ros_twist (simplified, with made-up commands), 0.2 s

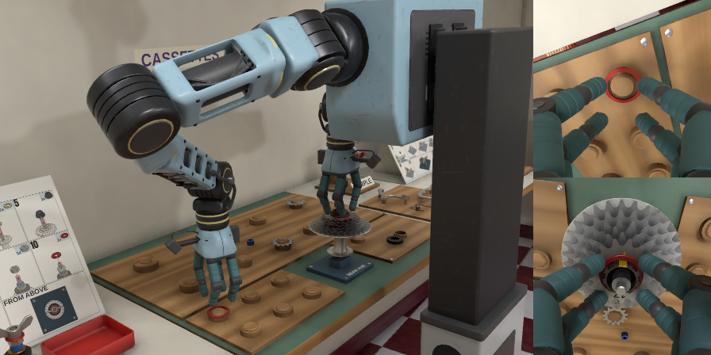R 232 -59 143, 1 0 -100, -10 99 -1, 28, tips 19 -22 131, 19 22 131, -19 22 131, -19 -22 131. L 282 270 54, 0 0 -100, 94 -34 0, 25, tips 19 21 131, 19 -21 131, -19 -21 131, -19 21 131. Base. Camera -427 887 530, 66 -71 -27, -74 -67 -4

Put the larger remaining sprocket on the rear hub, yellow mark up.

right_twist: {linear: {x: 0.015, y: -0.015, z: 0.127}, angular: {x: 0.03, y: 0.06, z: 0.00}}
right_gripper: {position: 0.044}
right_thumb: {thumb_x: 0.000, thumb_y: -0.050, thumb_z: 0.000}
right_index: {index_x: 0.000, index_y: 0.049, index_z: 0.000}
right_middle: {middle_x: 0.000, middle_y: 0.050, middle_z: 0.000}
right_ring: {ring_x: 0.000, ring_y: -0.044, ring_z: 0.000}
left_twist: {linear: {x: 0.000, y: 0.000, z: 0.000}, angular: {x: 0.00, y: 0.00, z: 0.00}}
left_gripper: {position: 0.026}
left_thumb: {thumb_x: 0.000, thumb_y: 0.000, thumb_z: 0.000}
left_index: {index_x: 0.000, index_y: 0.000, index_z: 0.000}
left_middle: {middle_x: 0.000, middle_y: 0.000, middle_z: 0.000}
left_ring: {ring_x: 0.000, ring_y: 0.000, ring_z: 0.000}
cmd_vel: {linear: {x: 0.000, y: 0.000}, angular: {z: 0.00}}
